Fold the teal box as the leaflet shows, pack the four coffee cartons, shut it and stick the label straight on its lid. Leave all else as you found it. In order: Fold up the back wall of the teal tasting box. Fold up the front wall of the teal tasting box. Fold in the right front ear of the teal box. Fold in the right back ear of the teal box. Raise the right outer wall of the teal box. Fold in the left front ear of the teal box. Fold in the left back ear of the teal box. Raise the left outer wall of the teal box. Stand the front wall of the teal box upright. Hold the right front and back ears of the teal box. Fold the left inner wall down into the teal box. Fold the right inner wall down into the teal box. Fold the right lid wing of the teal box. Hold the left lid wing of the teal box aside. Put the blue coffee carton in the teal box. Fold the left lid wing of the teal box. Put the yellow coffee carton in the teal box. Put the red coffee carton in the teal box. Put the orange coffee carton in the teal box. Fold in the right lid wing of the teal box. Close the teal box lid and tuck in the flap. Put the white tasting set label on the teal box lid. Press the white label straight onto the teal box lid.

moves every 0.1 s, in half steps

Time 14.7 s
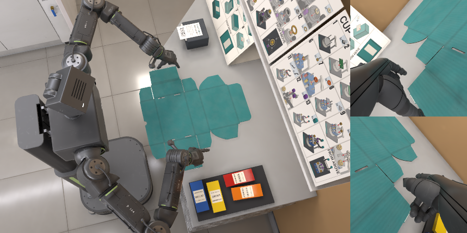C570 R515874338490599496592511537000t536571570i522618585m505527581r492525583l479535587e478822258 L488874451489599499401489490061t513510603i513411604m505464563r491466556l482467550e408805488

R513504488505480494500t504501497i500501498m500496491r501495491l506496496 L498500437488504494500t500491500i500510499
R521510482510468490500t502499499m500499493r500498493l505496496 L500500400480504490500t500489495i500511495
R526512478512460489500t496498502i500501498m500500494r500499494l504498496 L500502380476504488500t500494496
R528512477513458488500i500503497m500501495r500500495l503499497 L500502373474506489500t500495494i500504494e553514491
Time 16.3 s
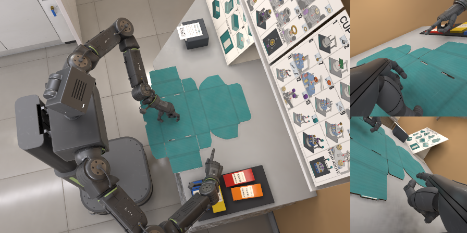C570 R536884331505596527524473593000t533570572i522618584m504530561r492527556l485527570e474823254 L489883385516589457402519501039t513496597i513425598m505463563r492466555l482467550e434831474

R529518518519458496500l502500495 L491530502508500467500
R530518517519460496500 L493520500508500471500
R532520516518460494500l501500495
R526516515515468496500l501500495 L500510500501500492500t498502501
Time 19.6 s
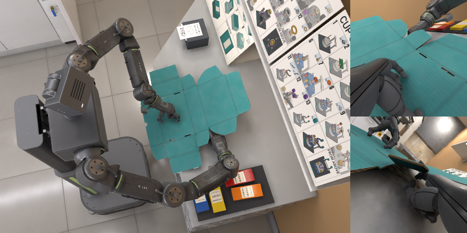C570 R539890363490591541472458587000t533570572i522615587m504530561r492528556l484527561e491837295 L489885385511589455401513501042t511500597i513426596m505463563r492466555l482467550e435831474

Ri501509491 L504530502494500539500t494502499i498500503
Ri500508491 L501528502494500529500t494500499e527478492
Ri499506493 Li497498504e518488494
Ri497504495 Li497497504
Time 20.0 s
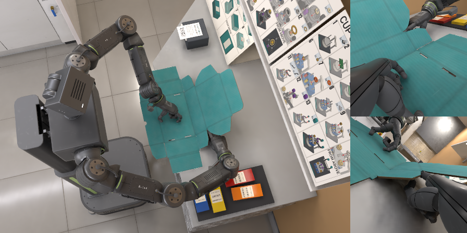C570 R539891363490591541472458586000t533570572i523621581m504530561r492528556l484527561e491837295 L490886385496587451400496501044t511502596i514428595m505464563r492466555l482467550e439826473

Ri497501499 Li497496504
Ri497499502 Li496495504
R498494501499500498500i498496504 Lt496499500
R493482500499494486500i500499501 Li495494504
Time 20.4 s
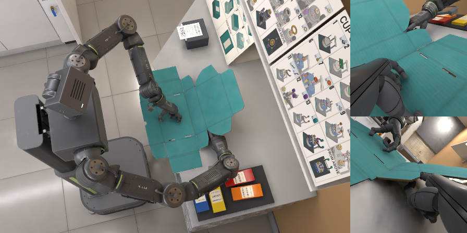C570 R539890363490591541472458586000t533570572i520618585m504530561r492528556l484527561e491837294 L490886385496587451400496501043t510502596i514428596m505464563r492466555l482467550e439825473

R486466498498488471500i502501499 Li495493504
R480456497498484461500i505503496 Lt497499500
R478456497496482458500i507504495 Li495491503
R476460498495484456500i509504495e491470442 Lt498499500i494491503
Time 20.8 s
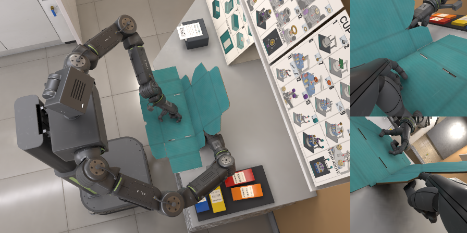C570 R537884362505592539458467584000t533570572i522617586m504530561r492528556l484527561e490834285 L490886385496587451400496501043t510501596i514428597m505464563r492466555l482467550e439826474

R474462499494486455500i507505493 Lt499499500
R472468499494488455500i503504494
R468474497494490455500i499504495 Lt500500501i494491502
R462482496495490456500i494503496 Li494490502
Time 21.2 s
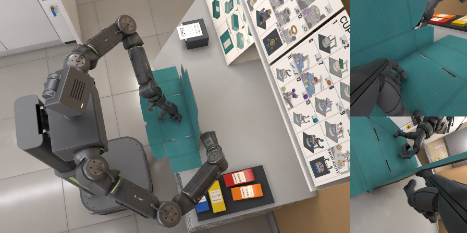C570 R534879362525590536446482582000t533570572i526619582m504530561r492528556l484527561e488829275 L490886385497587451400497501043t510501596i513428597m505464563r492466555l482467550e439826474

R455490494492492456500i492502499 Lt501500500
R445504493484494459500i494498503 Li493490502
R442512493480498463500i499495506 Lt501501500
R456512495485498476500t499500500i508493508 Lt501498501i493490502
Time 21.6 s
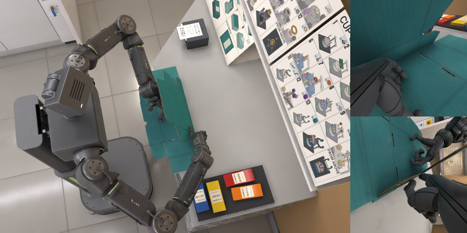C570 R526877360549582530441505581000t532569572i515618584m504530561r492528556l484527561e484825267 L490886385497587451400497501043t511501596i513427597m505464563r492466555l482467550e439825473

R477508500492498489500t497500498i511493507 Lt502496501
Rt497499499i511497503 Li494489502
R499508498t498498499i512504495 Lt501496500i493490502
R500510497t500501500i512504495
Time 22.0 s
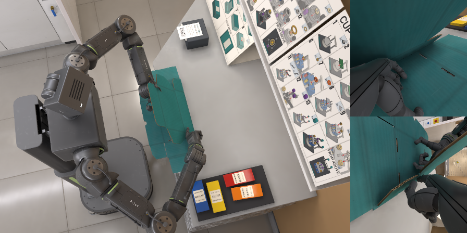C570 R523877360553580529442510581000t529568572i515614588m504530561r492528556l484527561e484824266 L490886385497587451400497501039t513497597i513427597m505464563r492466555l482467550e439826473

Rt502502500i512504495 Li493489501
Ri513508491
R502506499498498501500t502501500i513509490
R521500502506496511500i513507492
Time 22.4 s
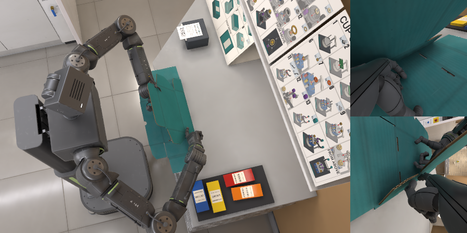C570 R523877360553580528442510581000t531570572i515616585m504530561r492528556l484527561e484824266 L489886385497587451400497501038t513496597i513426596m505463563r492466555l482467550e439826473

R539494506515496524500t499499500i512506494 Lt500501500
R551498505518496534500t500500501i512501499
R551504505514500539500t501500500i511495505e521516542
R548512504508502544500i507495506
